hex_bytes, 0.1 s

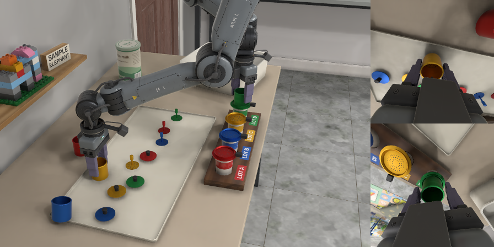R 193 712 1353, 0 100 0, -49 0 87, 64. L -266 790 1047, 0 100 0, 27 0 96, 53. Base. Camera 830, 0 52 85, 100 1 0

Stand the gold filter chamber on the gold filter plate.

81480D74D8098267FE52A800800800800800800862800800800
